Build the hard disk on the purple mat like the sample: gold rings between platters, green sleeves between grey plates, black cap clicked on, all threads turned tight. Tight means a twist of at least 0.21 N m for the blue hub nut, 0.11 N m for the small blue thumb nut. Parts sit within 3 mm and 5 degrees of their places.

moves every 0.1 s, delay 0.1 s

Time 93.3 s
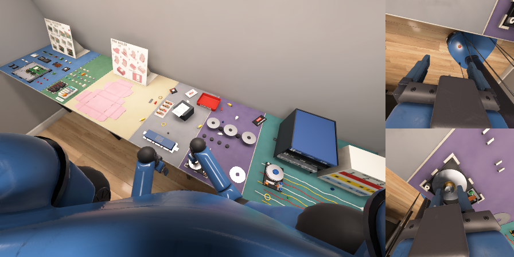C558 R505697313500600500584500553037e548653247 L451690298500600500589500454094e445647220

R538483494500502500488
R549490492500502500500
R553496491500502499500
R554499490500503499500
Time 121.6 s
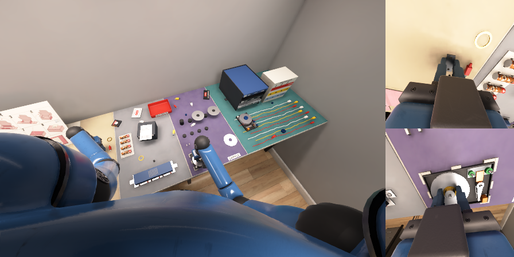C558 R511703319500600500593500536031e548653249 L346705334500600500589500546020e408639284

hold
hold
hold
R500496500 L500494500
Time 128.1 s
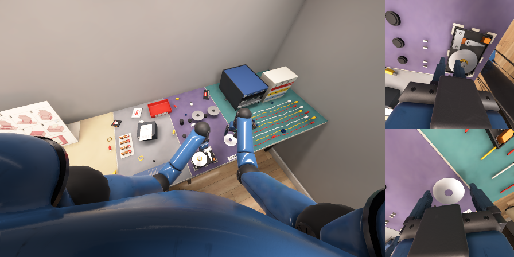C558 R569699359500600500598500481094e559643279 L508691331500600500539500408025e462651271

R498509502 L446500491500496500500
L446500492500496501500
L446500493500495501500
L446501494500495501500
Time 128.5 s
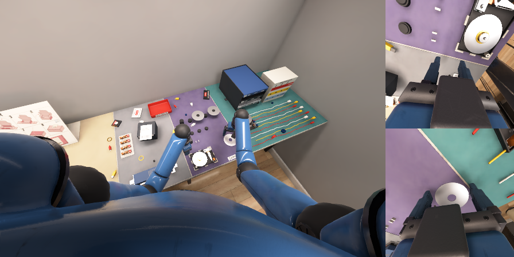C558 R568703361500600500598500481094e559642281 L482691327500600500546500411047e449653257

R500500500 L446501496500496501500
L446501497500496501500
L446500499500496501500
L446500500500496501500
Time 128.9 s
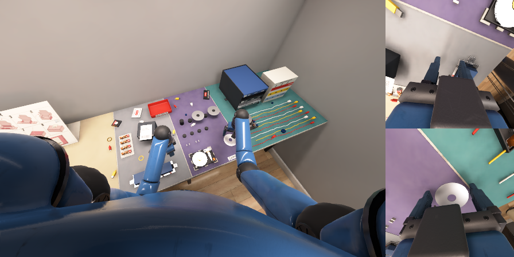C558 R568703361500600500598500481094e559642281 L461691326500600500551500414047e447653251

L446501502500496501500
L446501504500496501500
L445500506500496501500
L445500508500496501500
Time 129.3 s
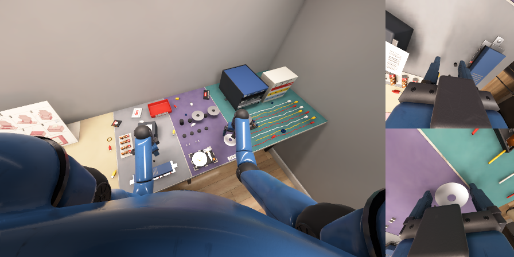C558 R568703361500600500598500481094e559642281 L438691327500600500556500417047e448653250

L446500510500496501500
L446500511500496501500
L446500512500496501500
L447500514500496500500
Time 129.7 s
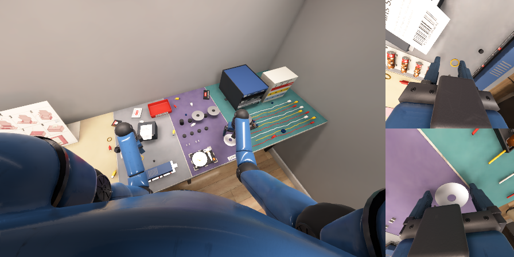C558 R568703361500600500598500481094e559642281 L412691332500600500562500421047e444653261

L447500516500495500500
L447500518500495501500
L448500519500496501500
L449500520500496501500
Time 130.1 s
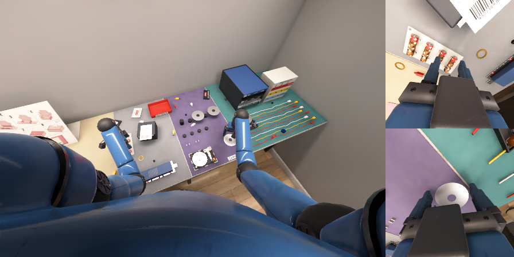C558 R568703361500600500598500481094e559642281 L392691338501600500566500425047e436651271

L449500521500496501500
L450499521500496501500
L450500521500496501500
L450503521501496501500
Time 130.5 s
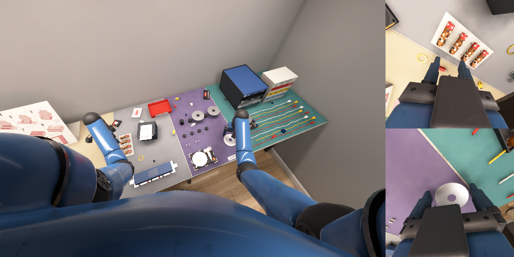C558 R568703361500600500598500481094e559642281 L370691347500600500571499429047e422644284

L454510520501496501500
L462520517500496500500
L473524512
L486521507501499501500
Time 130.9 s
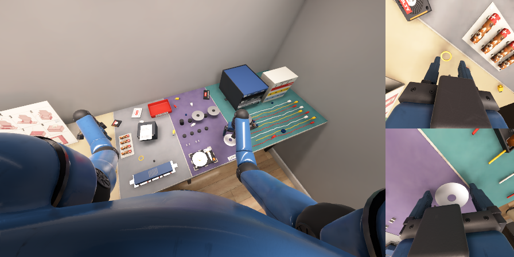C558 R568703361500600500598500481094e559642281 L351699355501600499575499433047e405629298

L496514502
L500506500
hold
L500500500
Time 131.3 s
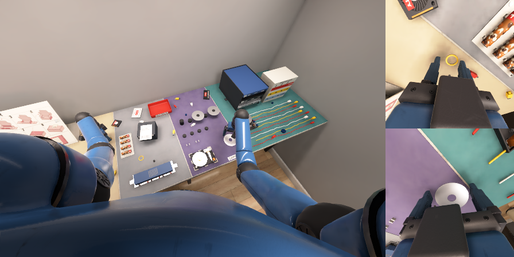C558 R568703361500600500598500481094e559642281 L349702356500600500575500434047e404628299

hold
hold
hold
hold
R500503499
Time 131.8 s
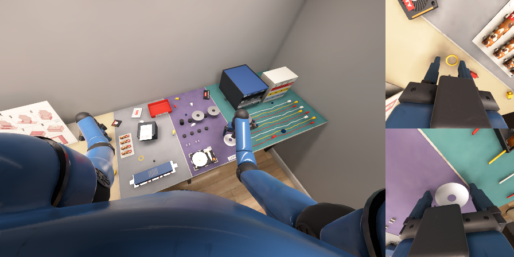C558 R568703361500600500598500481094e559642281 L350703356500600500575500434047e404628299

R500506499
R500508500
R500507500
hold
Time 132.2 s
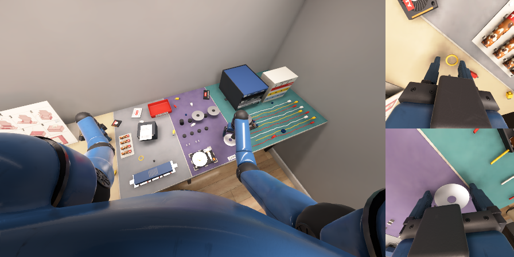C558 R568706361500600500598500481094e559642281 L349703356500600500575500434047e404628299

hold
R500501496
R499501493
R498501492
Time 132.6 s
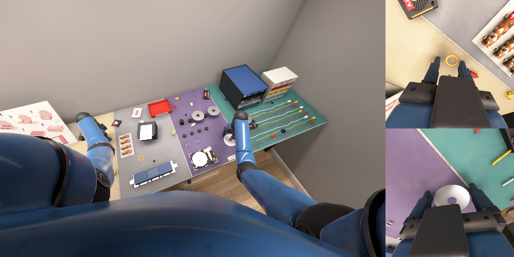C558 R568706360500600501598500481094e559643280 L349703356500600500575500434047e404628299

R498501492499499500500
hold
hold
hold
